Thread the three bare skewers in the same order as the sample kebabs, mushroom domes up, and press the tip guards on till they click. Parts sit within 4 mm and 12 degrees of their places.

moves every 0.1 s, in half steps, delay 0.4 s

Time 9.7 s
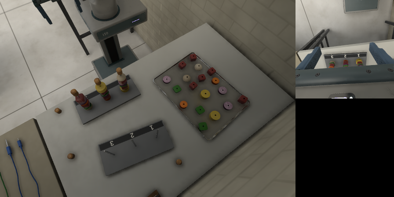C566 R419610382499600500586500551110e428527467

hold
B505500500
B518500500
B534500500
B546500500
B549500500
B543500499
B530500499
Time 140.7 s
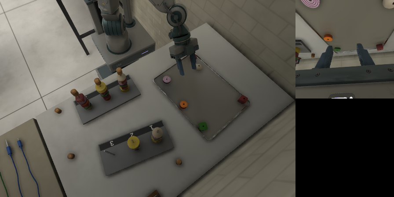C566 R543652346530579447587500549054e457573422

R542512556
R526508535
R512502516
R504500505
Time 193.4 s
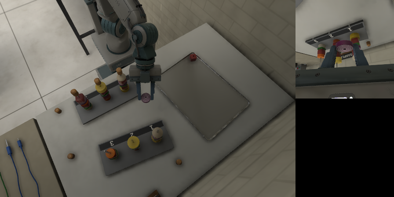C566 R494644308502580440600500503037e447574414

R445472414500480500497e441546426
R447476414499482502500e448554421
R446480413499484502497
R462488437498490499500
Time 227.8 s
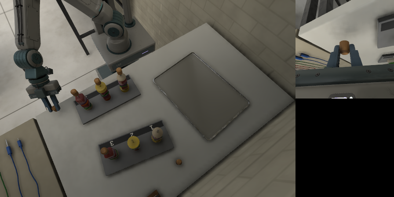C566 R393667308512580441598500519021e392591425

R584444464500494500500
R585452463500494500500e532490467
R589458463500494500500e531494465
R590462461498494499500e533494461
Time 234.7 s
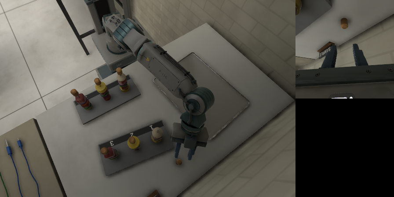C566 R529658257489580441598500482036e480615362

hold
hold
hold
R497506494
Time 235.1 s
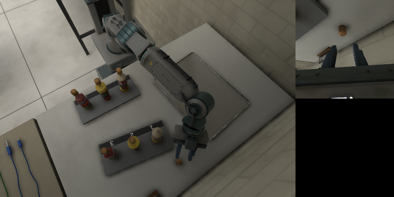C566 R530662257488580441598500480036e482617361

R494518485
R492536477
R490548476
R493556484e494524483
R497556494e491516488
R501542498
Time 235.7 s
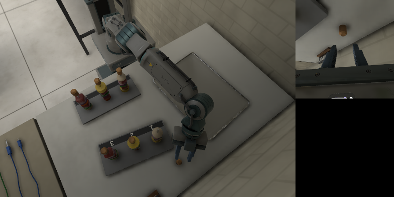C566 R529663255488580441598500480036e482618360

R500524500
R499512502
hold
hold
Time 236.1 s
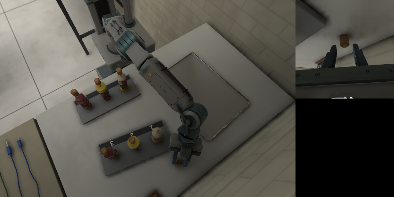C566 R528675252488580441598500480036e481623357

hold
R500500500500500500464
hold
hold
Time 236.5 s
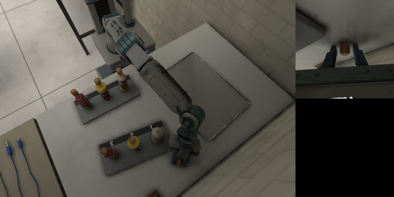C566 R528678252488580441598500480036e481624357

hold
R500492500
R500476500
R500452500
R499426502
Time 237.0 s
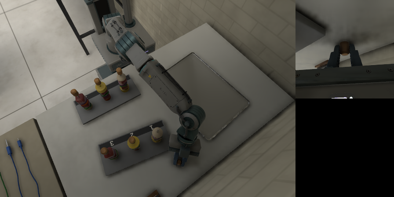C566 R528678252488580441598500480021e481624357

R498408503500496500500
R497400505500490500500
R495400509500484500500
R491400511500480500500
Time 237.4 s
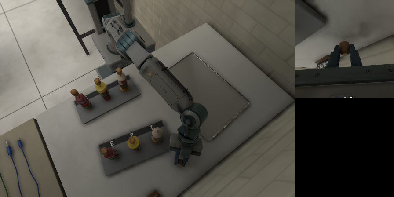C566 R527671252488580441598500480021e481623357

R488400514500478500500
R484402516500476500500
R480404523500476500500
R475406529500476500500
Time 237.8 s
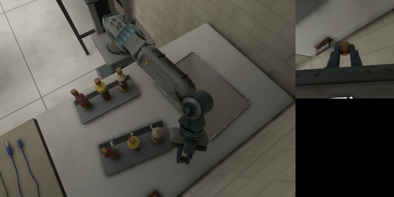C566 R527650253493580440599500489021e481619360

R468414537500474500500e444448522
R461422545500474500500e429440529
R453446552500476500500
R448486560500478500500
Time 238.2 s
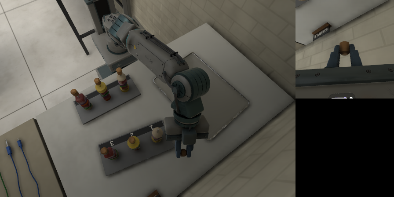C566 R523628258504580440600500507021e477611363

R450526557502482501500
R461560545503484499500
R480576528503486499500
R489562512
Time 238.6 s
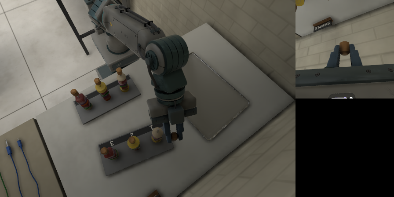C566 R514615268515579441597500525021e462598370

R497536505e484500500
Re490502497
R497504501
R500500500500498500500
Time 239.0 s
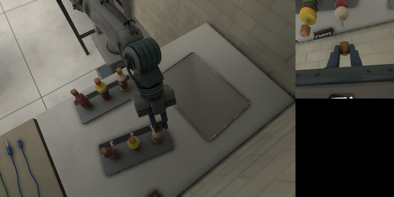C566 R507627276522580444593500536021e446588382

hold
R500500500500500500500
R500504500
R498514499
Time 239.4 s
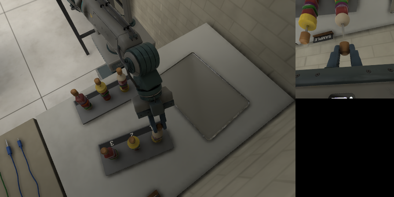C566 R507630277522580444593500536021e444588382

R498522499
R497524501
R500522500
R500520500
